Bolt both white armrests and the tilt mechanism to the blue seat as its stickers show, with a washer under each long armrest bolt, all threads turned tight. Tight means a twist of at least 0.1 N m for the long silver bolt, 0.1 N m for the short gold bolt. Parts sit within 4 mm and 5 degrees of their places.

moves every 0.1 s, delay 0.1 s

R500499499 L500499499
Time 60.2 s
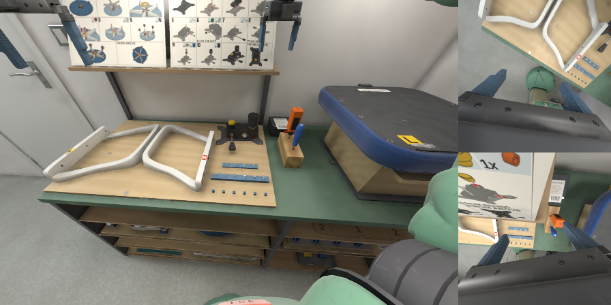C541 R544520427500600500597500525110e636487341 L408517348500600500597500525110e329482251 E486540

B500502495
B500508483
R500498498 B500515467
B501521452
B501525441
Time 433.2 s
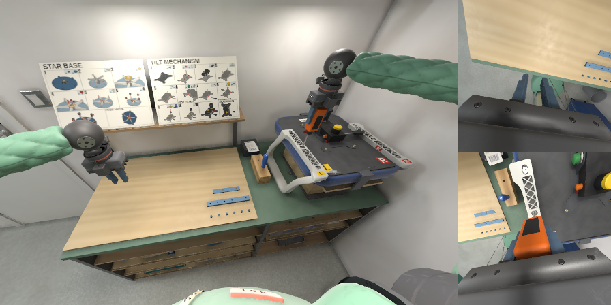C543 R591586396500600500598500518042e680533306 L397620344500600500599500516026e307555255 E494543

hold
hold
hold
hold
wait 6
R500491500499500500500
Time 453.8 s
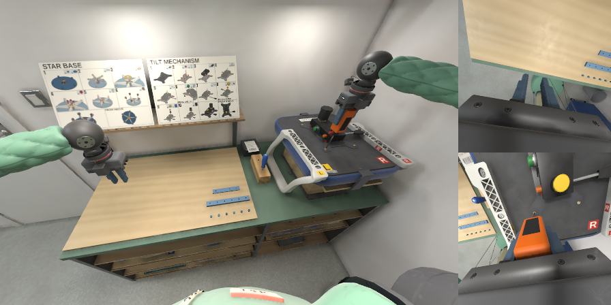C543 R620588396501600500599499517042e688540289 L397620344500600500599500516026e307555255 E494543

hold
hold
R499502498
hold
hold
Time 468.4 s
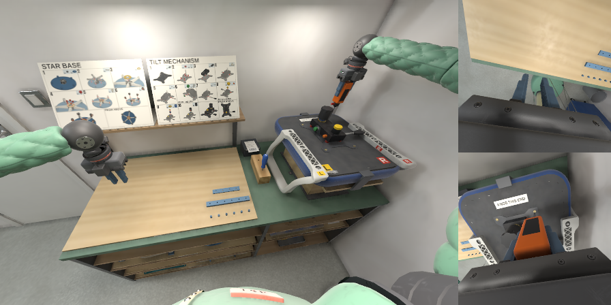C543 R651584458500600499599500517042e662530330 L397620343500600500599500516026e307555254 E494543

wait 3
R500500498
R500504498
R499505498
R499503499
R499502499
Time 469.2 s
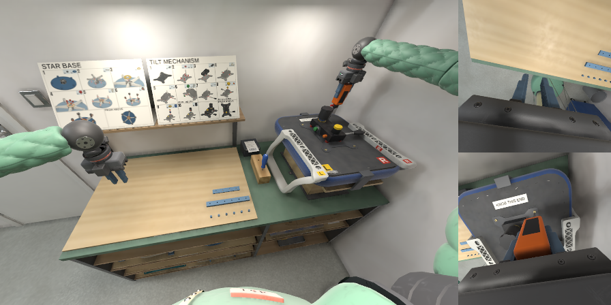C543 R651587458500600499599500517042e662532330 L397620343500600500599500516026e307555254 E494543

R499503498
R499502498
R499502498
hold
R499502498
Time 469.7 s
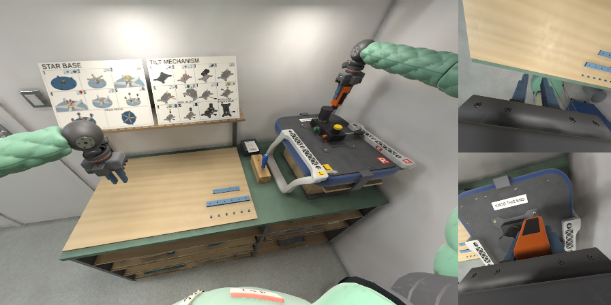C543 R651588458500600500599500517042e662532331 L397620343500600500599500516026e307555254 E494543

hold
hold
hold
R500503498
hold
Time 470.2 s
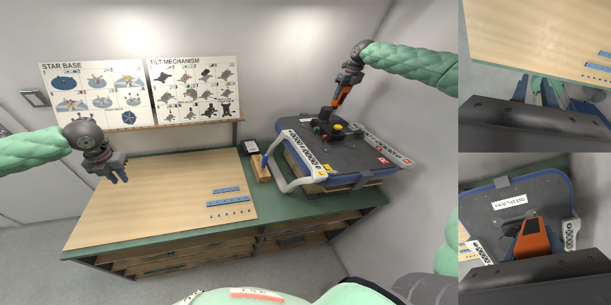C543 R651588458500600500599500517042e662532331 L397620343500600500599500516026e307555254 E494543

hold
hold
hold
R500503498
hold
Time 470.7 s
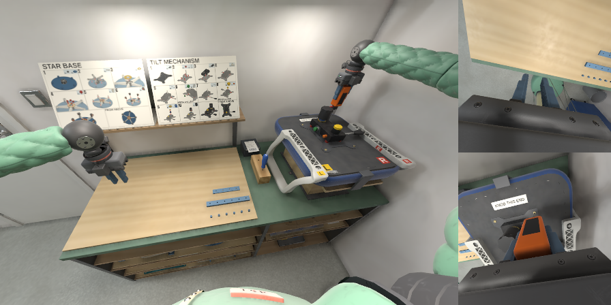C543 R651588458500600500599500517042e662533331 L397620343500600500599500516026e307555255 E494543

R500504498
hold
hold
hold
R500504498
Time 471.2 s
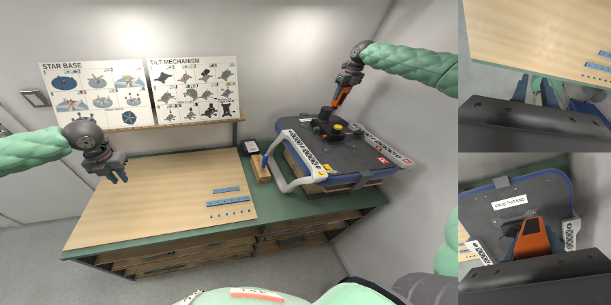C543 R651589458500600500599500517042e662533331 L397620343500600500599500516026e307555255 E494543

hold
hold
R500504498
hold
R500504498
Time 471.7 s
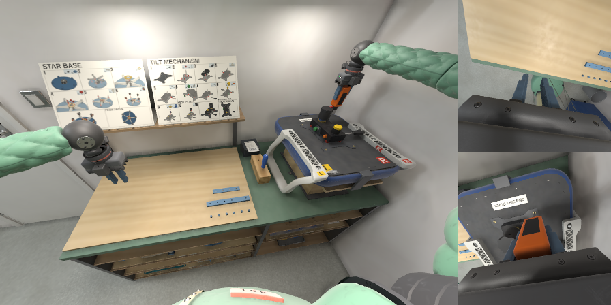C543 R651589458500600500599500517042e662533331 L397620343500600500599500516026e307555255 E494543

hold
hold
hold
hold
hold
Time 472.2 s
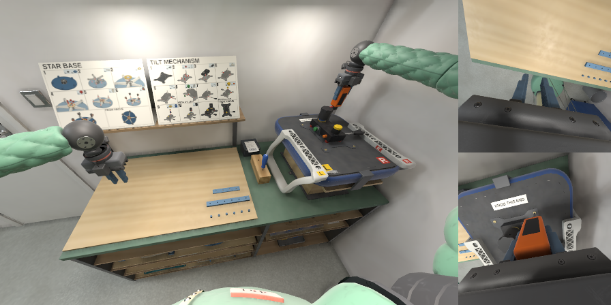C543 R651589458500600500599500517042e662533331 L397620343500600500599500516026e307555255 E494543

hold
hold
hold
hold
hold
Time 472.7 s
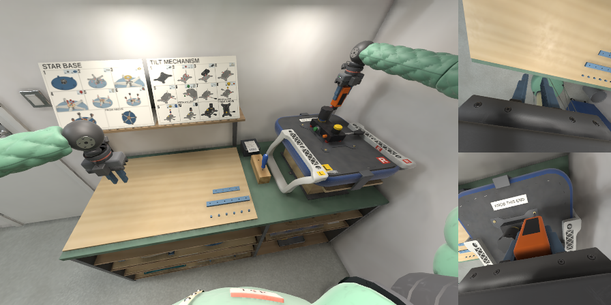C543 R651589458500600500598500518042e662533331 L397620343500600500599500516026e307555255 E494543

hold
hold
hold
R500503498
hold
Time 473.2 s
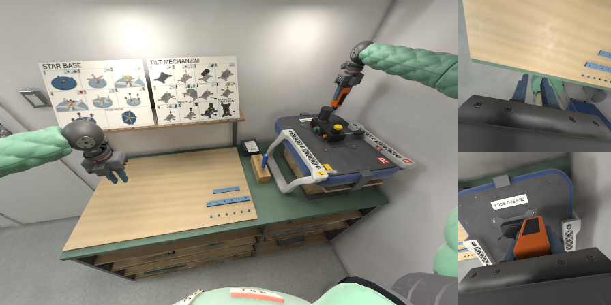C543 R651589458500600500598500519042e662533331 L397620343500600500599500516026e307555255 E494543

hold
hold
hold
hold
R500492498500500500500
R502482497500498500500
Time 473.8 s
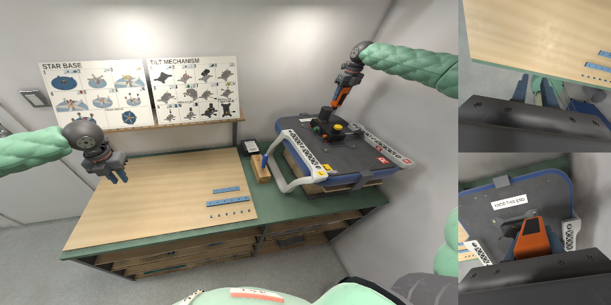C543 R651589458500600500598500518042e662533331 L397620343500600500599500516026e307555255 E494543

R511475493e496493503
R521478487500500500500e500494498
R533484481500502500500e505499494
R542488479e507502492
R546493479500501500500e507502491
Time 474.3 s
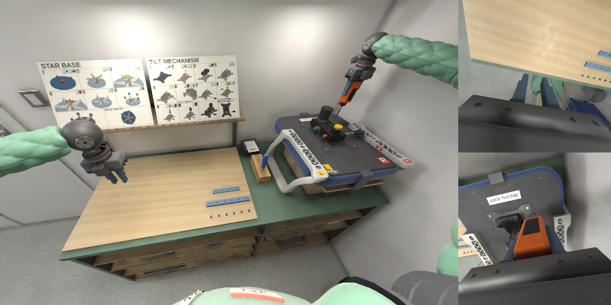C543 R662581452500600500598500518042e668531324 L397619343500600500599500516026e307555254 E494543

R545497480500501500500e506502493
R538499483500501500500
R531500485
R515499491
hold
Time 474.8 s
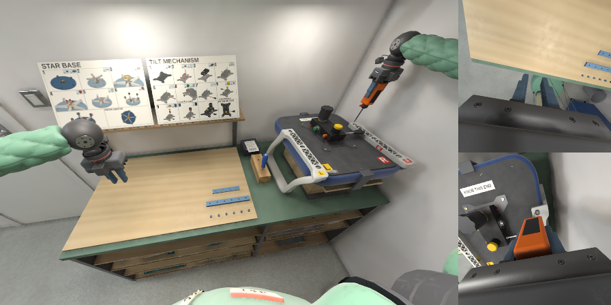C543 R683581444500600500599500517042e672532317 L397619343500600500599500516026e306555254 E494543

R498496499
hold
hold
hold
hold
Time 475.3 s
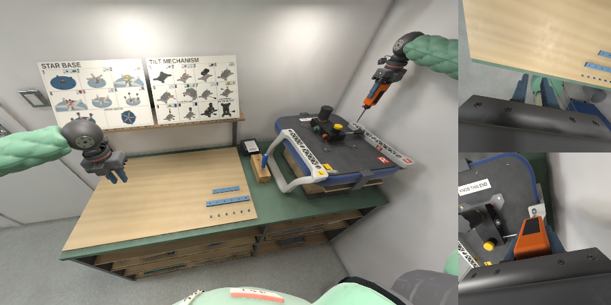C543 R683581444500600500599500517042e672532317 L397619343500600500599500516026e307555254 E494543

hold
hold
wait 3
R498497498
hold
hold
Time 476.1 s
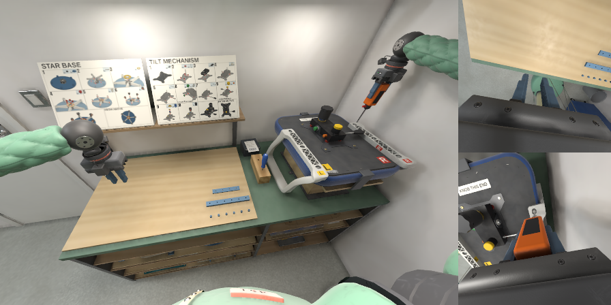C543 R683581444500600500599500517042e672532317 L397619343500600500599500516026e307555254 E494543

hold
R499500499501501499500
R498504499502501499500
R498505499502501499500
R499503499
R500502498
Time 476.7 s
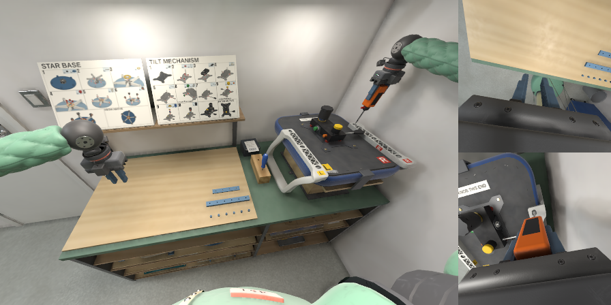C543 R683583444501600502599498516042e673533316 L397619343500600500599500516026e307555254 E494543

R499502498
R499502498
R499504498
R499505499
hold
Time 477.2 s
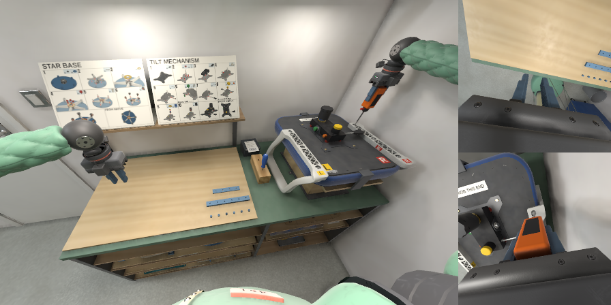C543 R683584445503600502599497515042e673534317 L397619343500600500599500516026e307555255 E494543

hold
hold
hold
R501503499
hold
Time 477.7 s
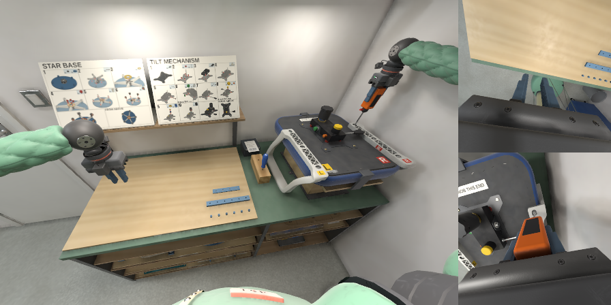C543 R683585445501600500599499516042e673534317 L397619343500600500599500516026e307555255 E494543

R500503499
hold
hold
hold
R500503499
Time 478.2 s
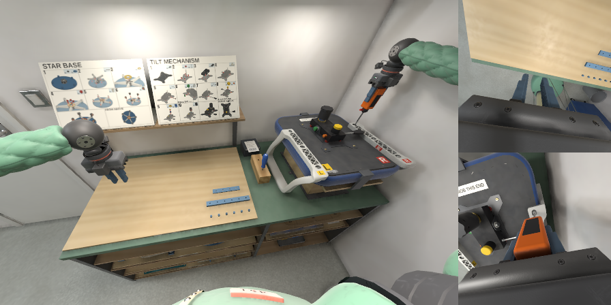C543 R683585445501600500599499516042e673534318 L397619344500600500599500516026e307555255 E494543

R500504499
hold
hold
hold
R500504500
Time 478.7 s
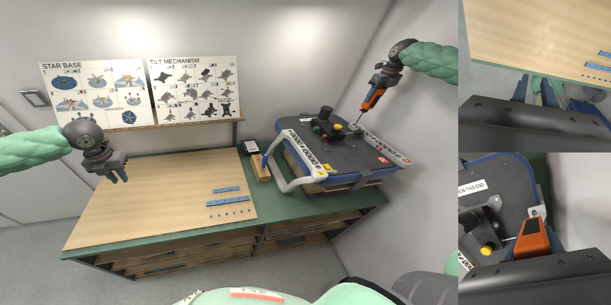C543 R683585445501600501599499516042e673534317 L397619344500600500599500516026e307555255 E494543

hold
hold
R500504499
hold
hold
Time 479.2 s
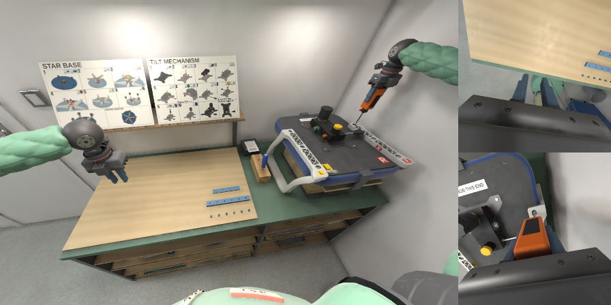C543 R683586445501600501599499516042e673534317 L397619343500600500599500516026e307555255 E494543

hold
hold
hold
hold
hold
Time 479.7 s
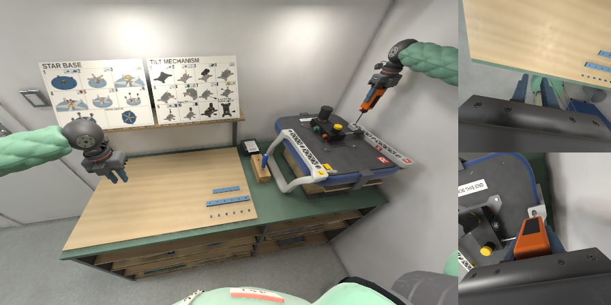C543 R683586445501600501599499516042e673534317 L397619343500600500599500516026e307555255 E494543

hold
hold
hold
hold
hold
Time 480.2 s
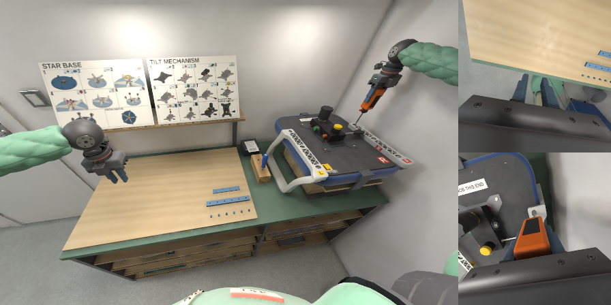C543 R683586445501600500599499517042e673534317 L397619343500600500599500516026e307555255 E494543

hold
hold
hold
hold
hold
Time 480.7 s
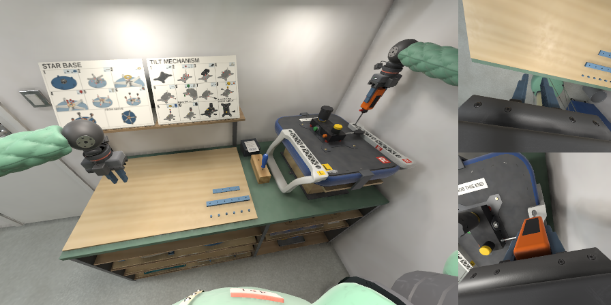C543 R683586445501600501599499517042e673534317 L397619343500600500599500516026e307555255 E494543

hold
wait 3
R501490498501499500500
R502479494501498500500e498493501
R507473479e507492487
R511478461501501500500e517499472
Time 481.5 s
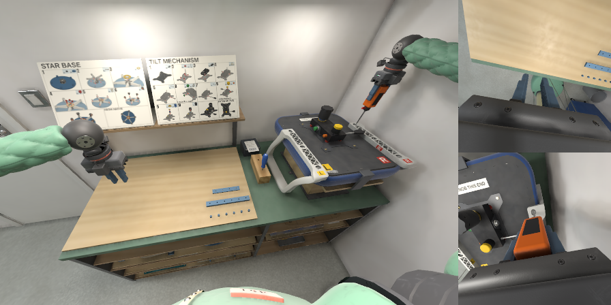C543 R684581441501600501598498519042e675533312 L397620343500600500599500516026e307555253 E494543

R513487446e523507460
R510496439500502500500
R504503444
R499505457
R497504477
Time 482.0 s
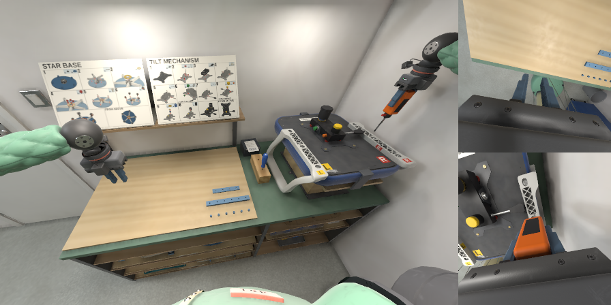C543 R689579415502600503599498516042e688540287 L396619344500600500599500516026e306555255 E494543

hold
hold
R498497499
hold
hold
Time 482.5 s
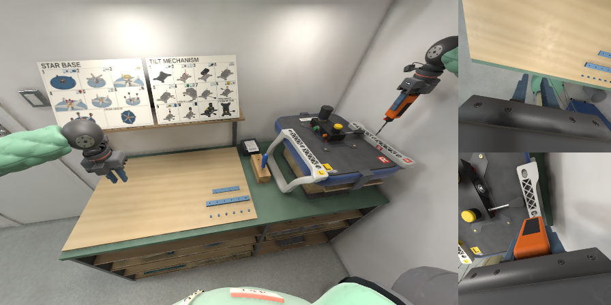C543 R688580412501600502599498516042e689541285 L397619343500600500599500516026e307555254 E494543

R500496497
R500497497
R499497498
hold
hold
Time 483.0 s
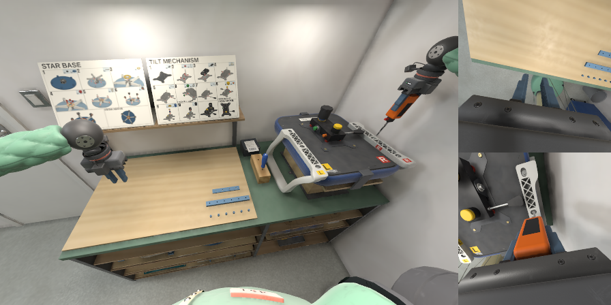C543 R689580412501600502599498516042e689541285 L397619343500600500599500516026e306555255 E494543

hold
hold
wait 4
R498497500
hold
hold
